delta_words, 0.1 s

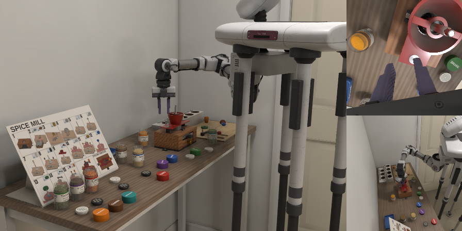R -46 435 1928, 1 100 0, 100 -1 3, 30. Base. Camera 620, 0 23 97, 100 0 0

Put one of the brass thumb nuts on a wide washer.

R left 4 up 2 away 34 tipaway 0 open 12
